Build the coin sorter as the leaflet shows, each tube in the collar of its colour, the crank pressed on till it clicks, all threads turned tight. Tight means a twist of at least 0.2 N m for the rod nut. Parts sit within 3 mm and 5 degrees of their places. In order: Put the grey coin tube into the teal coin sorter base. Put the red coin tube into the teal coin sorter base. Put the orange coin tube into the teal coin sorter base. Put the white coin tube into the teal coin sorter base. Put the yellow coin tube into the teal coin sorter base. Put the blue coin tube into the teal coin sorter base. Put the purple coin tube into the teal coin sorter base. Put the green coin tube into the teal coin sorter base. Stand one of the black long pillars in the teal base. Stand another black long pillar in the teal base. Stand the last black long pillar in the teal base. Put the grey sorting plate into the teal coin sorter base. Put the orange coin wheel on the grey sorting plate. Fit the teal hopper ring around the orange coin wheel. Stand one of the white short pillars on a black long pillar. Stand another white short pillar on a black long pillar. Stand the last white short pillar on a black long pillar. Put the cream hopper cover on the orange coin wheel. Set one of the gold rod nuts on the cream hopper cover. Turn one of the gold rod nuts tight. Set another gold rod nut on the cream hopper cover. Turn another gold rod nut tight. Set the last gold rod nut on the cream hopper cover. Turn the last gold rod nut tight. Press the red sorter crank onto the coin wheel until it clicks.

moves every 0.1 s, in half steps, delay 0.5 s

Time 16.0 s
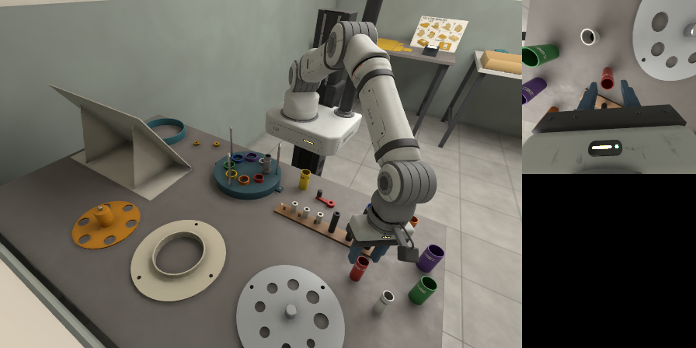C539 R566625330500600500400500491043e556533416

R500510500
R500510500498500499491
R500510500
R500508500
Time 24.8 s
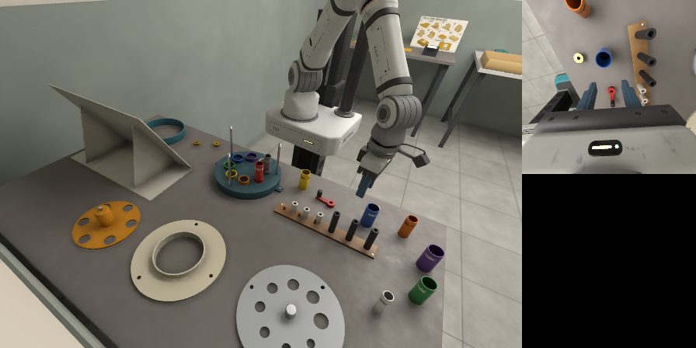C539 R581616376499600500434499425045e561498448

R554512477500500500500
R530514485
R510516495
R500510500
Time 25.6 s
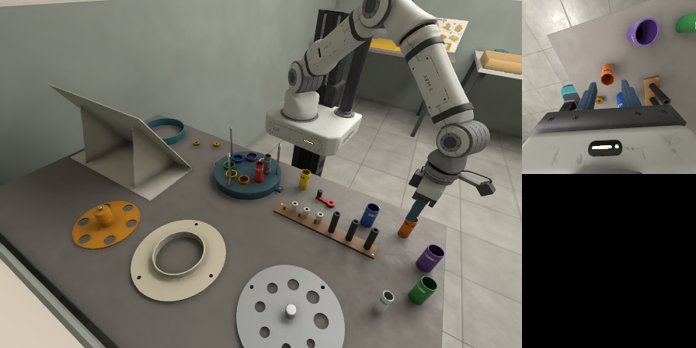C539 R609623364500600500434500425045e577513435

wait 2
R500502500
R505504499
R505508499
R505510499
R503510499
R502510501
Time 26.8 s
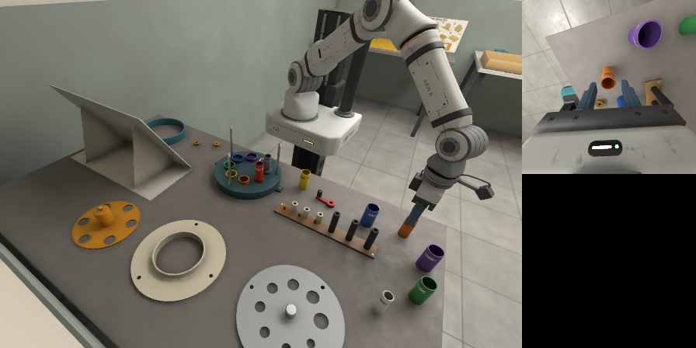C539 R610625363500600500434500425045e578515434

R500512500500500500492
R500510500
R500508500
hold
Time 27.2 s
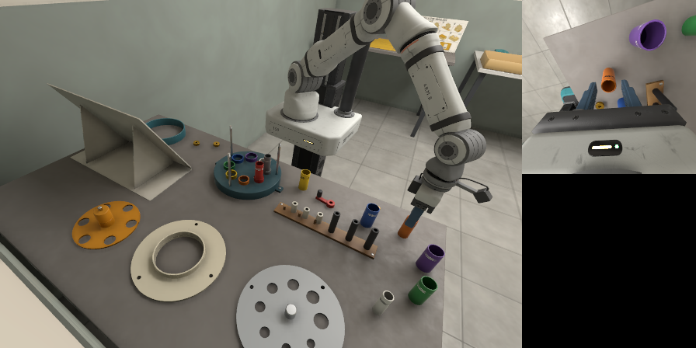C539 R610628363500600500434500425045e578516433

hold
R500498500500500500463
hold
hold
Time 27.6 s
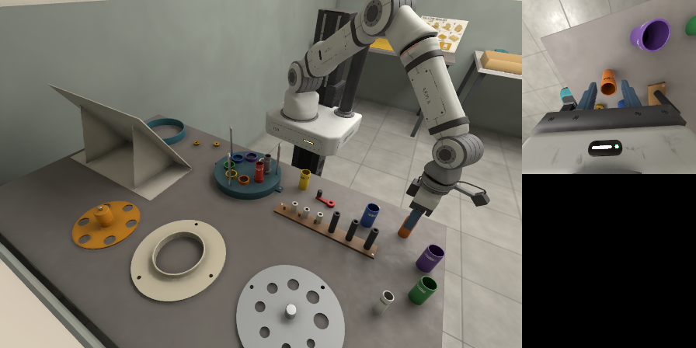C539 R610630363500600500434500425044e579517433

hold
hold
hold
R499486502
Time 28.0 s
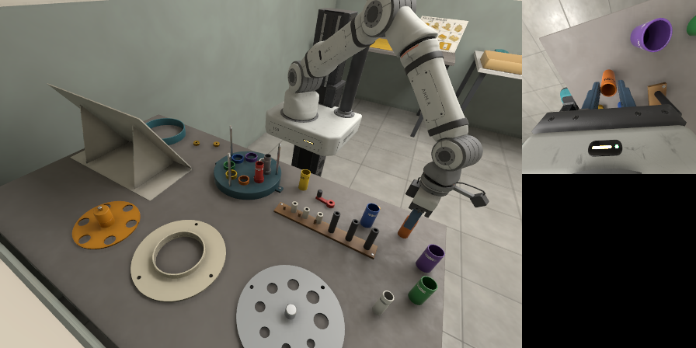C539 R610631363500600500434500425028e579517432

R499468502
R496446502
R491432504500498500500
R468422511500496500500
R445422521500494500500
R424434529500494500500
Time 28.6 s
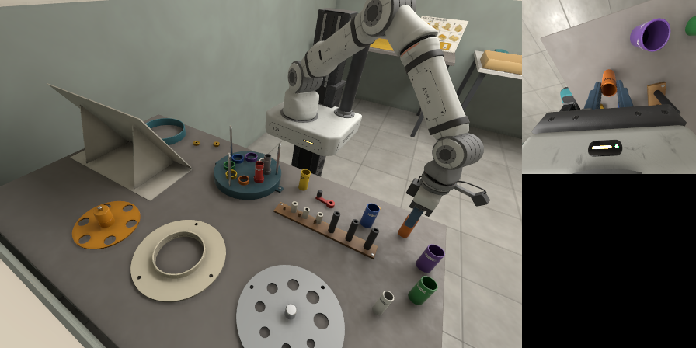C539 R610629363500600500434500425027e579517433

R415450532500492500500
R406464534502492501500
R401476536502490501500
R398484536502490501500
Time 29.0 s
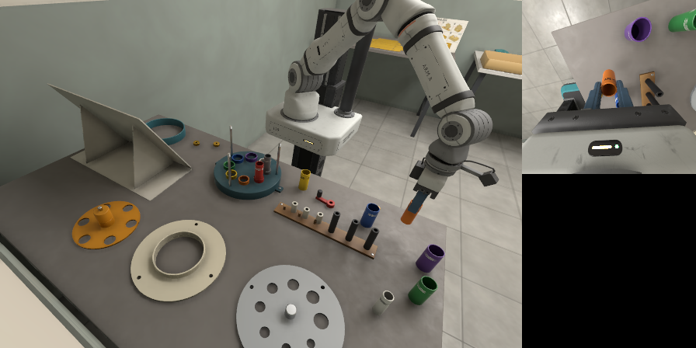C539 R606614365500600500436500423027e575510438

R398488536499490502500
R400488537499490502500
R400488537502490501500
R400488537502492501500
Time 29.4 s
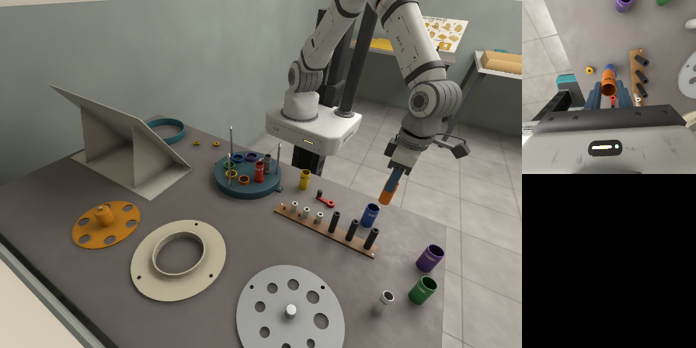C539 R588604371500600500440500420027e565499447

R400488537500492500500
R400486537499490502500
R400488537501490503500
R399488535502490501500
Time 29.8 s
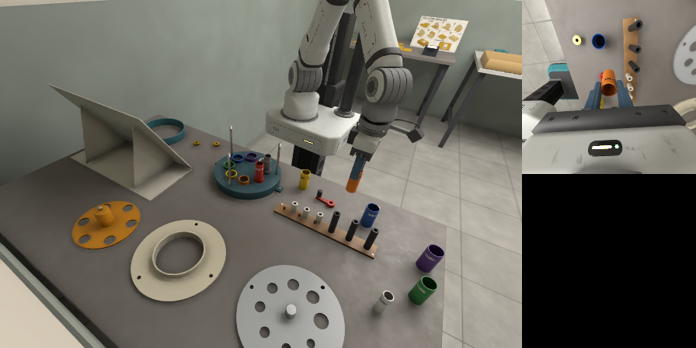C539 R569602378500600499446499416027e555492456

R399488535500490500500
R400488537500490500500
R401490536499492502500
R399496535501492503500
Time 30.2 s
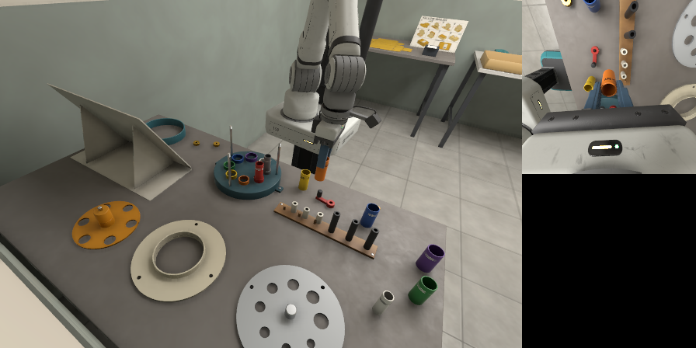C539 R545599387500600499452499412027e547488463

R399504535502490501500
R402518534502490501500
R409536534499492502500
R425554527499494502500
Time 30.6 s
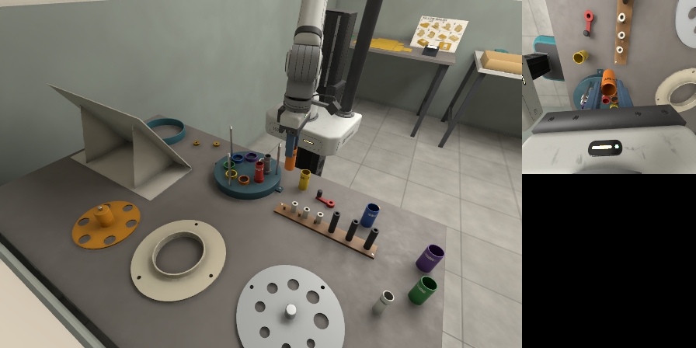C539 R526597393501600499458499409027e540486470

R444564519500494500500
R469566509
R488558504
R499542502
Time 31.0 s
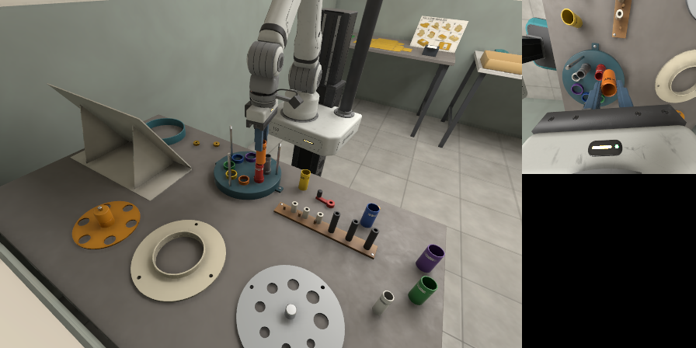C539 R503599401500600499465499406027e534485472

R500528500
R501514498
hold
hold
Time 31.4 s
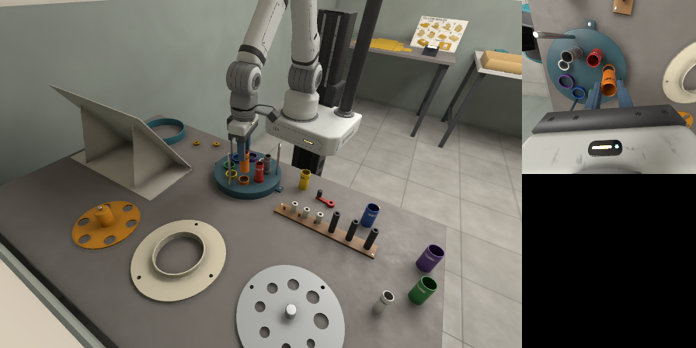C539 R492612405500600499468499405027e526489466

hold
hold
hold
R499500502
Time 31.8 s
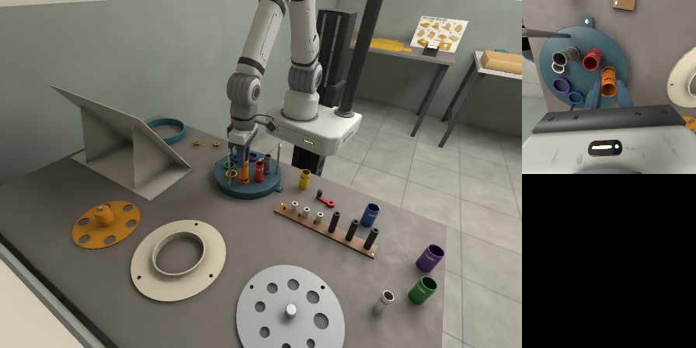C539 R492617405500600499468499405027e524491462

hold
R500500500
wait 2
R499504502
R499508502502500501500
R499512502
R500510500
R499510502
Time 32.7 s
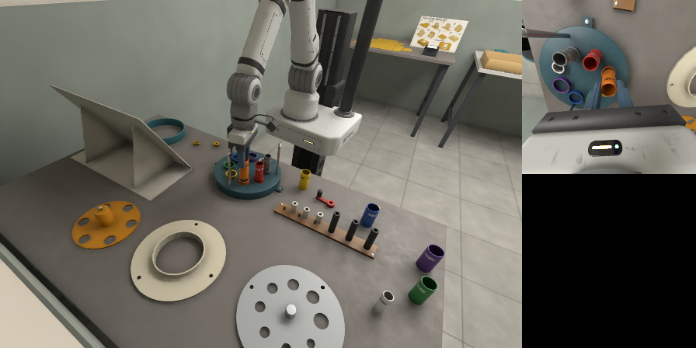C539 R492617405500600499468499405027e524491462

R500510500
R500512500
R500510500
R500510500
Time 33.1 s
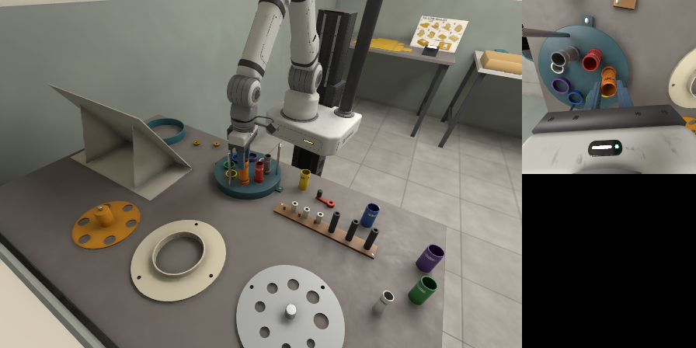C539 R492619405500600500468500405027e523492461

R500510500
hold
hold
R500502500500500500510
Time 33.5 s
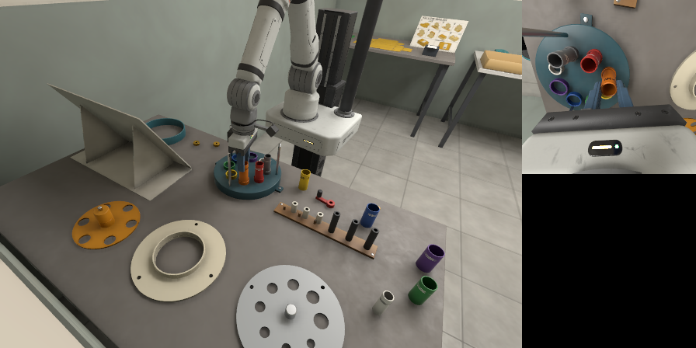C539 R492621405500600500468500405027e522493460

R500502500500500500507
hold
hold
R500498500
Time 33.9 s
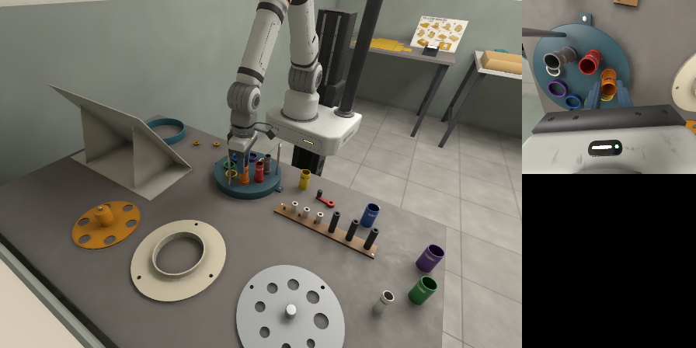C539 R492623405500600500468500405027e522494459

R500486500
R500468500
R510448492
R520436479500502500505
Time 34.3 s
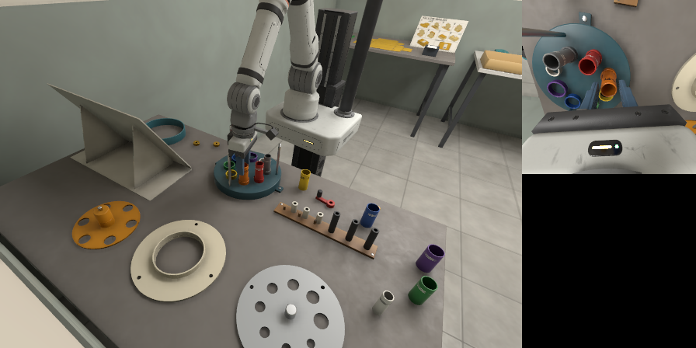C539 R492623405500600500468500405034e522494459

R535434458500506500500
R552444438500508500500
R566464423499510497500
R572484417499510497500
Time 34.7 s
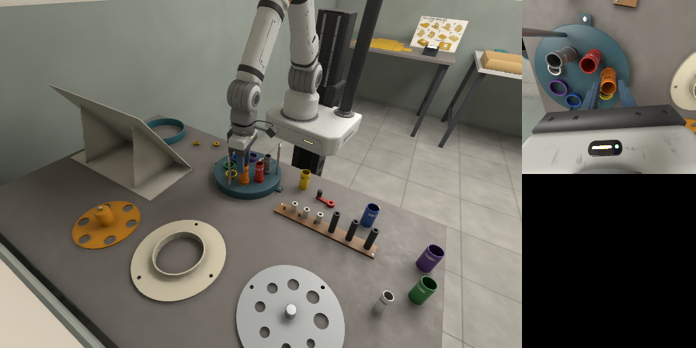C539 R492620405500600500468500405034e523492461

R573500415499510495500
R574510414497510493500
R573518415495510492500
R573520415495510492500
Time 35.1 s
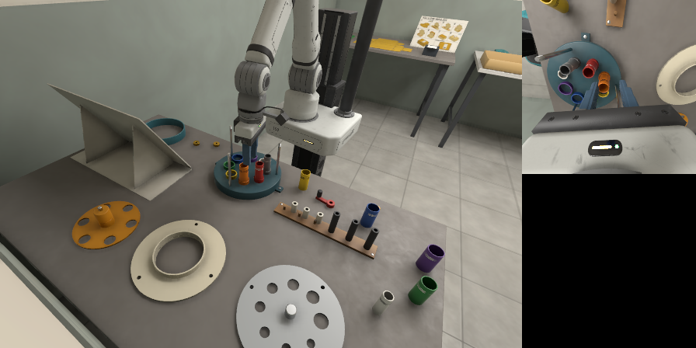C539 R499607397499600500465499406039e529490464

R573520415495512492500
R572520413495512492500
R572520413495510492500
R574520414495510492500
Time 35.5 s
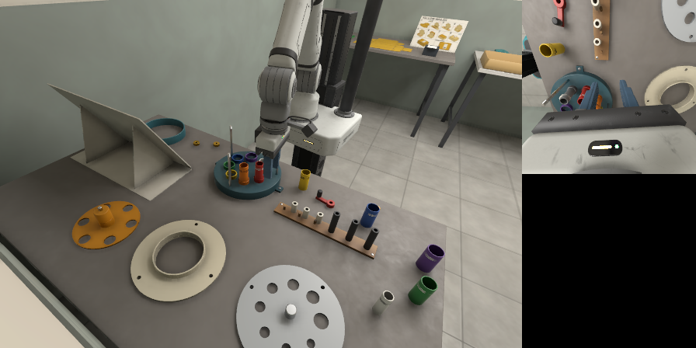C539 R513606382502600499459500409039e533494454

R574520414494510494500
R573520415494510494500
R571520414494510494500
R571518414496512495500
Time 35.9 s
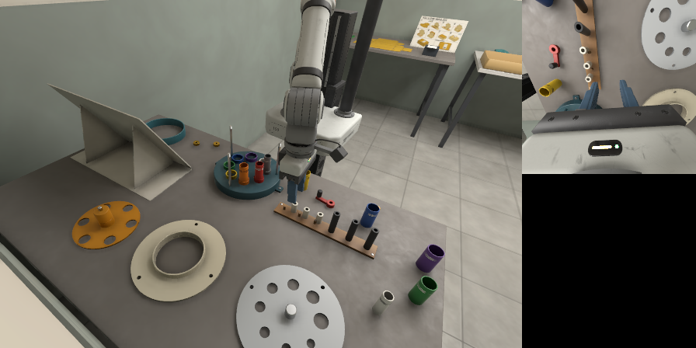C539 R530610362507600496451500413039e537501442

R572518413498512496500
R571516414497510498500
R567516417498510499500
R563514424498510499500
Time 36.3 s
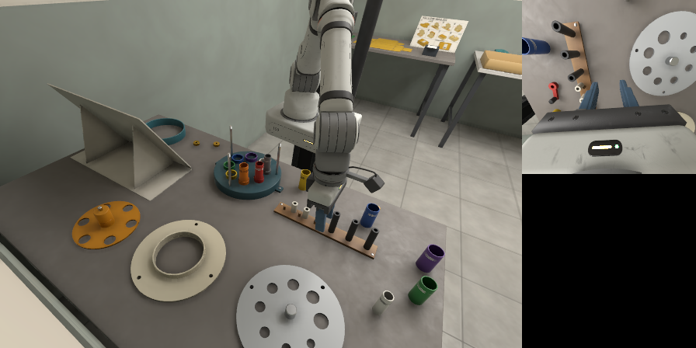C539 R546614344511599493445500417039e543512430

R554512435498508499500
R543510449498506499500
R527514467
R511518486
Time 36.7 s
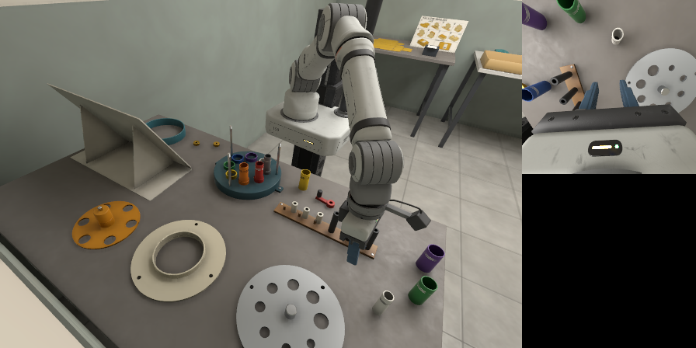C539 R561618326513599490438500421039e550527419

R500512496
hold
hold
R500500500
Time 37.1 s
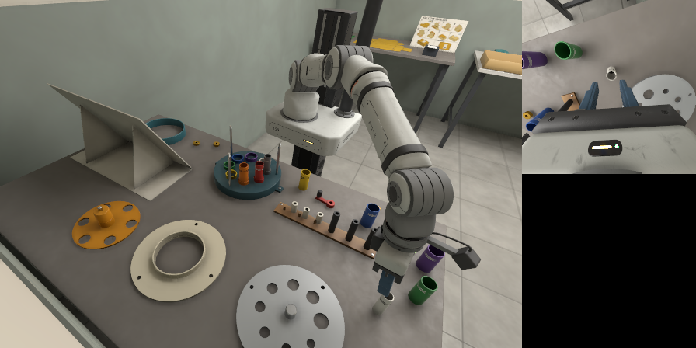C539 R573621312513599489434500425039e556546410

hold
hold
hold
R500500500
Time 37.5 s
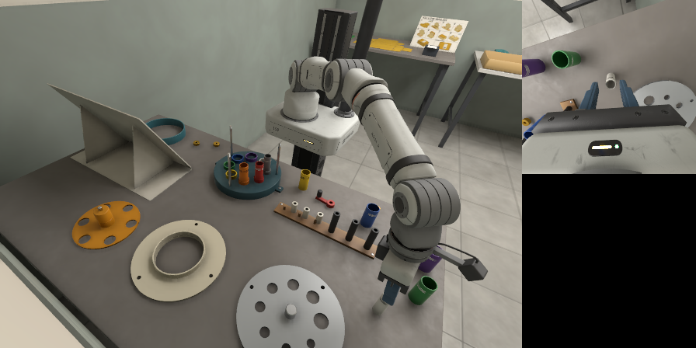C539 R574623310513599489433500425039e557551409

R497504498499502502500
R494508499
R496510500
R498510499
R500510500
R500510500
R500510500
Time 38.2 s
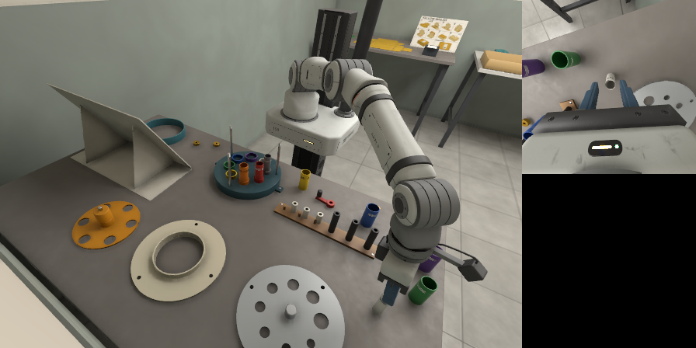C539 R574624310512599488433500426039e557551408

R500510500
R500512500
R500512500500500500491
R500512500
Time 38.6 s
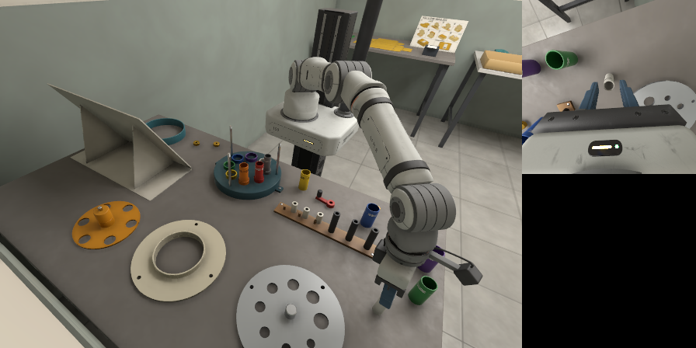C539 R574626310512599488433500426039e556552408

R500508500
hold
hold
R499500502500500500470
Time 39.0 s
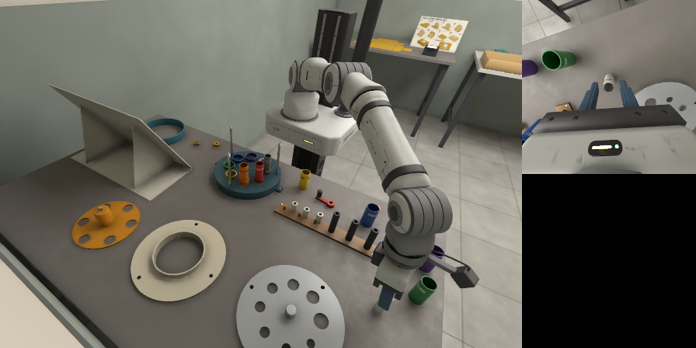C539 R573628310512599488433499426039e557553408

hold
R500498500
hold
hold
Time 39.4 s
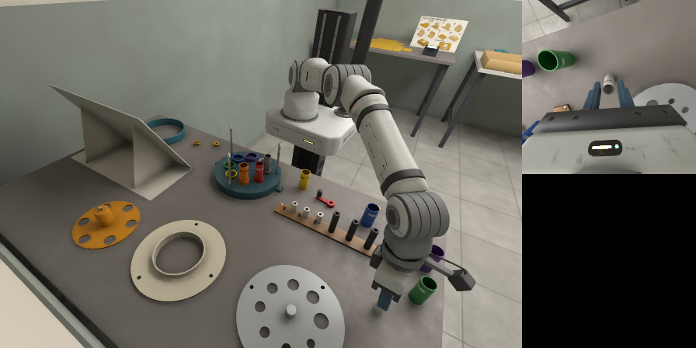C539 R573630310512599488433499426030e557554408

hold
R495488504
R489478510
R468474525
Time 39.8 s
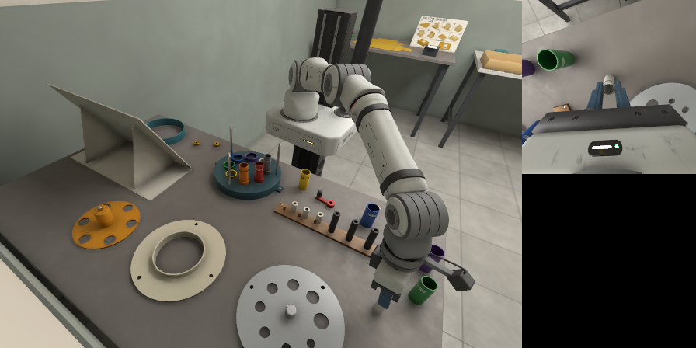C539 R573630310512599488433499426021e556553408

R448478543
R430480561
R424478571
R423476577
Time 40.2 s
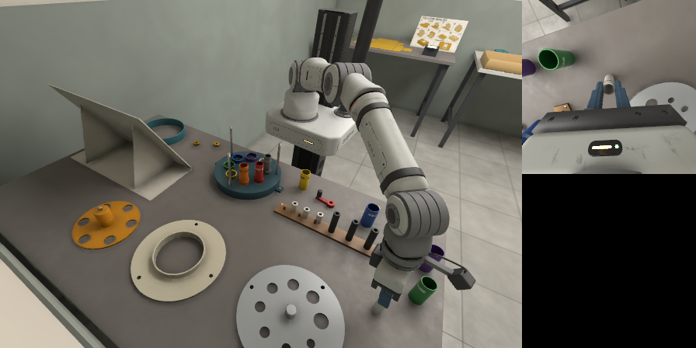C539 R573630310512599488433500426021e556553408

R422476579
R425474581
R430472584
R433470586
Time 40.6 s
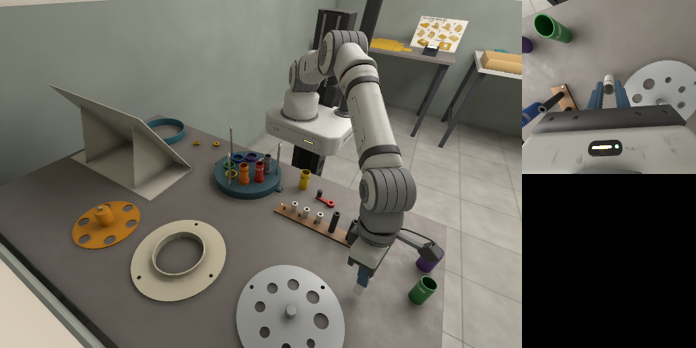C539 R561624320512599488433499426021e551537413

R437470588
R440470590
R444470592
R448468593500502500500
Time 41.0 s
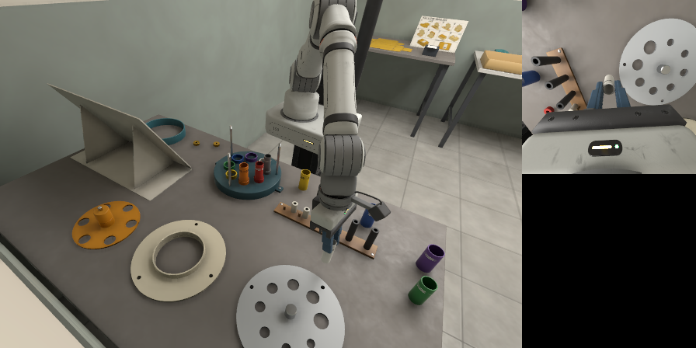C539 R545619336512598488433499426021e543519424

R450468594
R453468596
R457470598
R462470601
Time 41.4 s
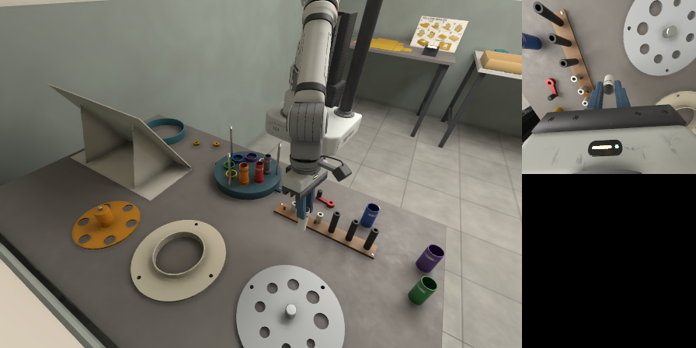C539 R532613355512599488433499426021e537505437

R465470603
R470472603
R473474605
R478480606
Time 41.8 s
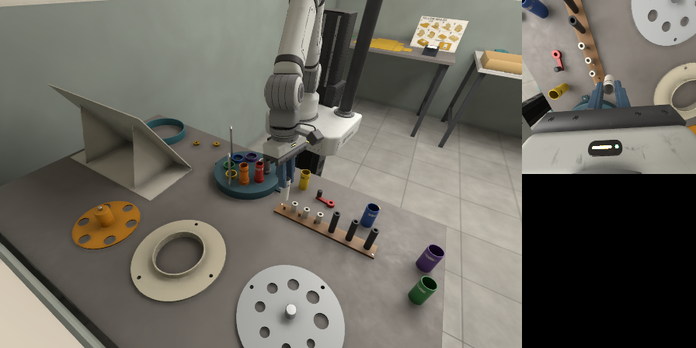C539 R521607375512598487432498427021e534494453

R481486608
R484504607
R488522605
R491544588
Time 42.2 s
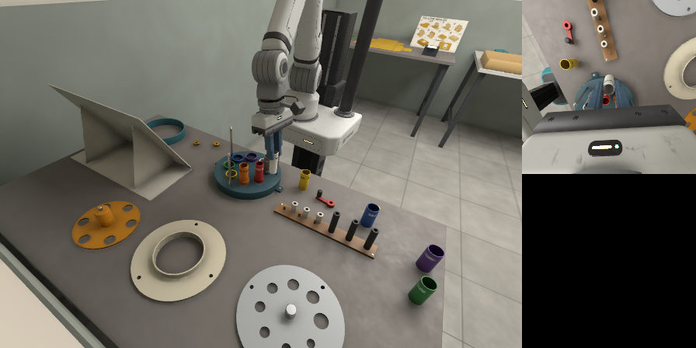C539 R514601396512598487432498427021e534486470

R493558569
R497564540503500499500
R498560518
R500546504
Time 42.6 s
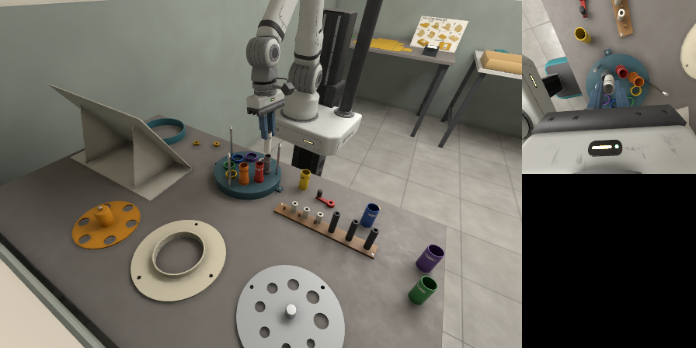C539 R510600419512598487432498427021e537481487

R500530500
R500514500
hold
R500500500
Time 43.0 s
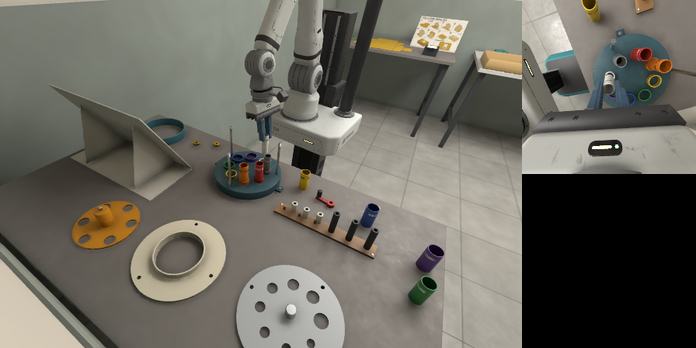C539 R509610431512599488432499427021e536481488

hold
hold
hold
hold
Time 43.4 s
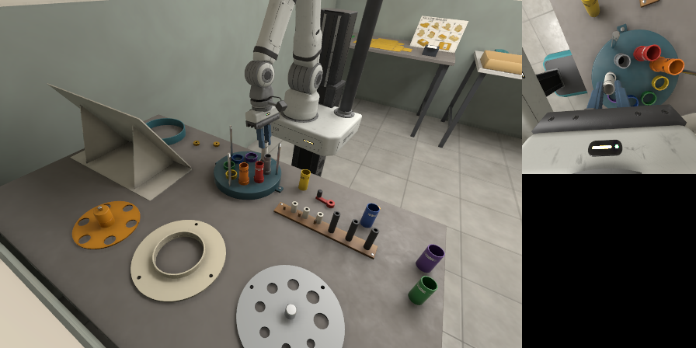C539 R509617432512599488432499427021e532483483

R498502499
R497506498
R497508498498500499500
R498510499
R500510500
R500510500
R500510500
R500510500
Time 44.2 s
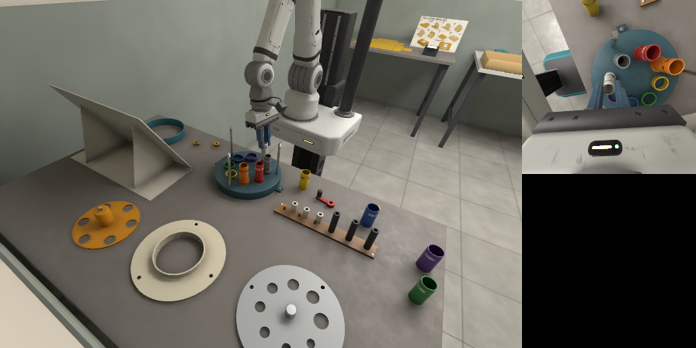C539 R508618431512599488432499427021e531483482

R500510500
R500510500
R500510500
hold
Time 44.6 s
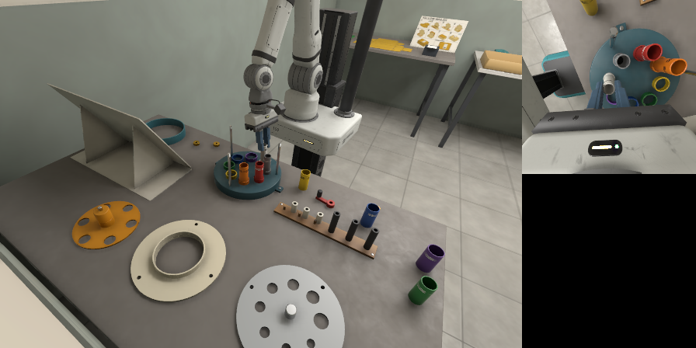C539 R508620431512598487432499427021e530484480

hold
R500500500
hold
hold
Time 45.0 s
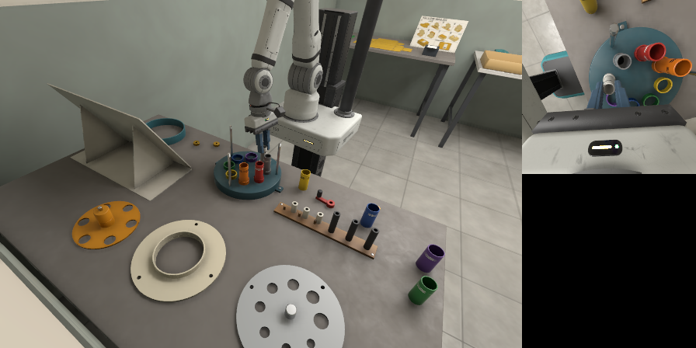C539 R508622431512598487432499427021e528484478

hold
R500500500500500500510
R500500500500500500507
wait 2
R500498500
R500486500
R500470500
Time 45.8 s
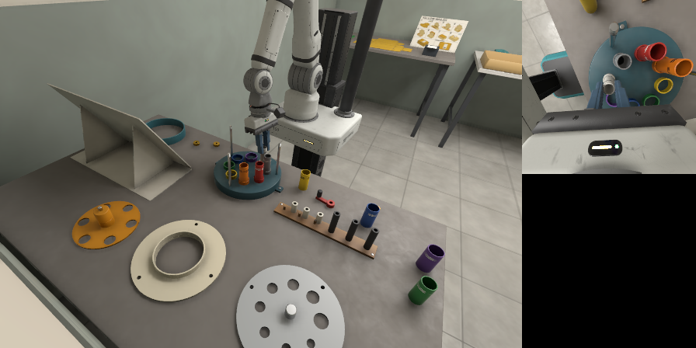C539 R508622431512598487432499427021e528484478

R503448499
R508430495500502500520
R525418482502508501500
R545418472503514502500
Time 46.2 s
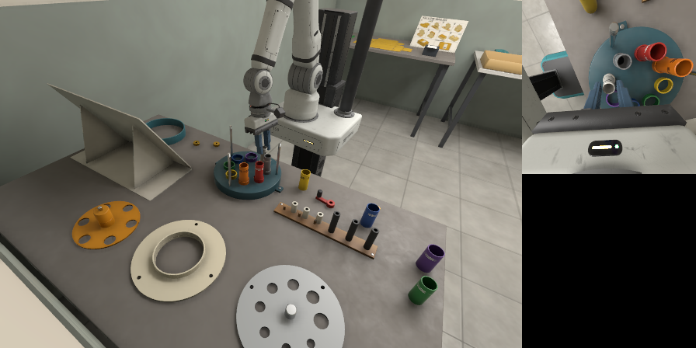C539 R508622431512598488432499427028e528484478

R563432459507518507500
R574454452513522510500
R583482445517524510500
R585506442517526510500
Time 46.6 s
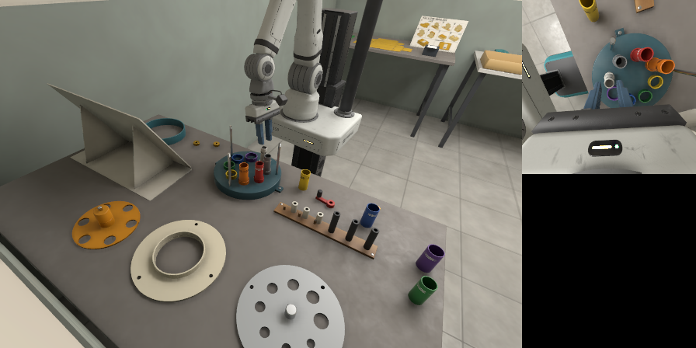C539 R509612431512598487431499427028e534482486

R581534444512524507500
R574556452505522503500
R554576465501516498500
R532584478499510497500
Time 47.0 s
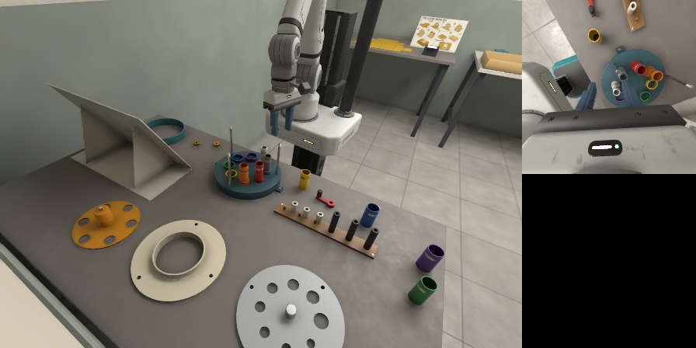C539 R523598421505600492422499438048e543480495

R513580489
R504566498
R502546501
R501530503
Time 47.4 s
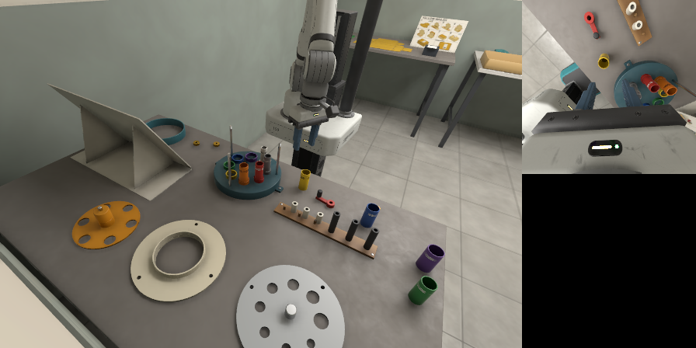C539 R540605411499600500412499452048e545482481

R500514500
hold
R500500500
hold
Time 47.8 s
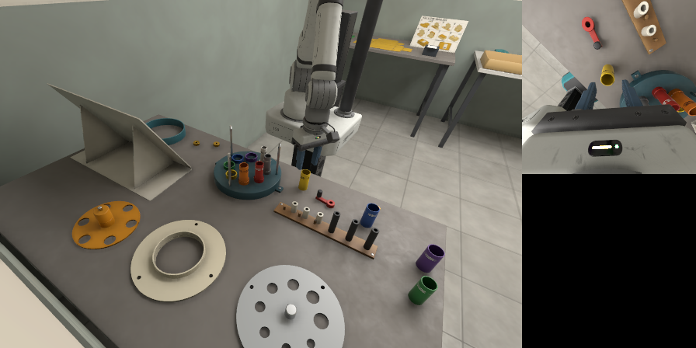C539 R543621409500600500411500454048e545487466

hold
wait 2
R500502500
R502506501
R502510501
